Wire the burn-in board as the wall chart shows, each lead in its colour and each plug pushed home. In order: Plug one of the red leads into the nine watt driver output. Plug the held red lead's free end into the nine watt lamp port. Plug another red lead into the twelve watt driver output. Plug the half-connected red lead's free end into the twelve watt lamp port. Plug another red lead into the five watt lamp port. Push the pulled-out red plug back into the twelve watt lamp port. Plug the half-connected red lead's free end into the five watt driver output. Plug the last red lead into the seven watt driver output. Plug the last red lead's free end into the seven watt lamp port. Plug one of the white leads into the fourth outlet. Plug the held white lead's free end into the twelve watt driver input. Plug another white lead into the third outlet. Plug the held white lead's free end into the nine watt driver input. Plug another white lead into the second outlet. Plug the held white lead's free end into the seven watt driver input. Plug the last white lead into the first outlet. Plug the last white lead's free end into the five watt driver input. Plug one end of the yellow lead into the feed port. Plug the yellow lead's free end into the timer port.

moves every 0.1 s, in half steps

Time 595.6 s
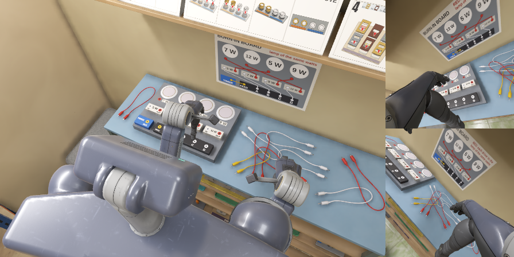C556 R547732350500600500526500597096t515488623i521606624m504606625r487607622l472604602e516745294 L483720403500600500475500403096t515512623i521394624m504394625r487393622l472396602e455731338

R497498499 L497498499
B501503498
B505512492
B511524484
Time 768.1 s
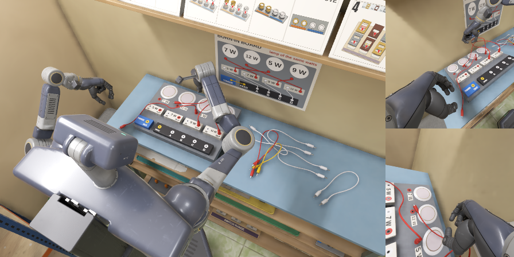C556 R483757478500600500477500597007t517531607i518563608m506543574r490540566l478539560e517722381 L384741457526594478435500424024t515473625i524433625m506434625r490460566l478461559e322743400

R501566502e495528499
R501548497
R501528497
R501512497
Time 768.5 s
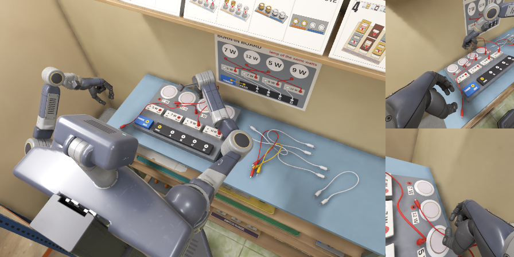C556 R483768478500600500478500598007t517531607i518563608m506543574r490540566l478539560e516727380 L384740457526594478434500424024t515473625i524433625m506434625r490460566l478461559e322743400

hold
hold
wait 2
R503510498
R509524499
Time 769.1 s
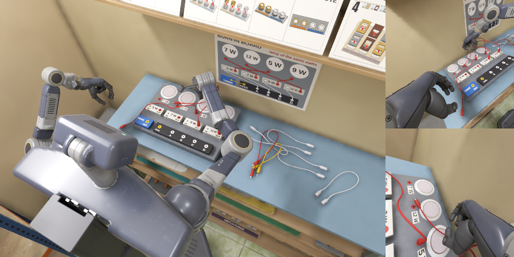C556 R483770479500600501478500598007t517531607i518563608m506543574r490540566l478539560e516728380 L384741457526594478434500424024t515473625i524433625m506434625r490460566l478461559e322743400

R513542499
R516554500
R516554500
R512546500
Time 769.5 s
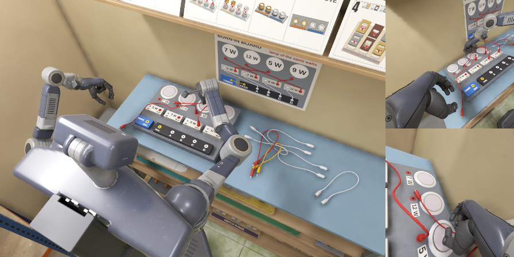C556 R486781479500600500478500598007t517531607i518563608m506543574r490540566l478539560e515733379 L384741457526594478434500424024t515473625i524433625m506434625r490460566l478461559e322743400

R506536499
R502526496
R501516497
R500512496
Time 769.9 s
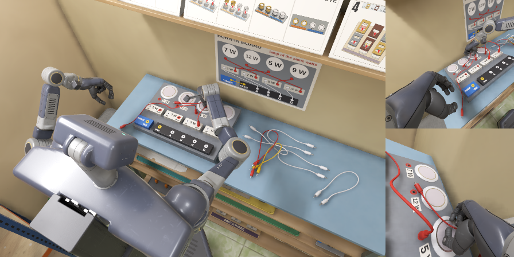C556 R487788479500600500478500598007t517531607i518563608m506543574r490540566l478539560e514736378 L384741457526594478434500424024t515473625i524433625m506434625r490460566l478461559e322743400

R501506497
R501500497
hold
Rt500504499i500496500
Rt500505499i500495500
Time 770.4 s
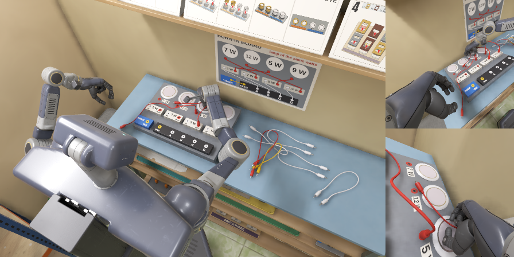C556 R487789479500600500478500598006t517532607i518562608m506543574r490540566l478539560e514737378 L384741457526594478434500424024t515473625i524433625m506434625r490460566l478461559e322743400

Rt500505500
Ri500495500
Ri500495500
Rt500501500
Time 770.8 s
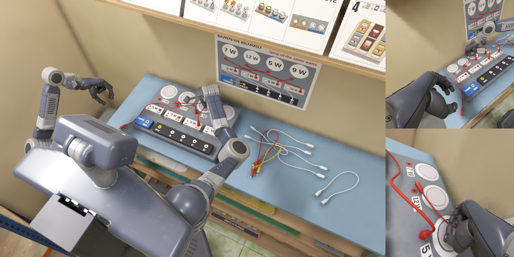C556 R487789479500600501478500598000t517537607i519556608m506543574r490540566l478539560e514737378 L384741457526594478434500424024t515473625i524433625m506434625r490460566l478461559e322743400

Rt500502500i501495500
Rt500502500i501495500
Rt500504500
Rt500505500i500495499
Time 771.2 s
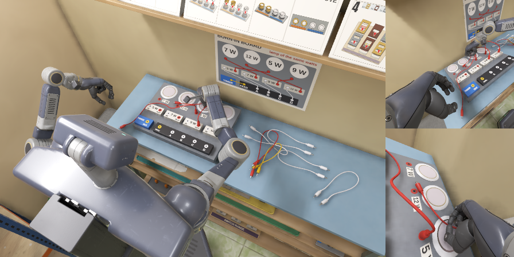C556 R487789479500600501478499598000t517538607i519552608m506543574r490540566l478539560e514737378 L384741457526594478434500424024t515473625i524433625m506434625r490460566l478461559e322743400

hold
Rt500503498i500497498
Rt501506496i501494496m500500498r500500498l501500498
Rt501509494i502492494m500500497r500500497
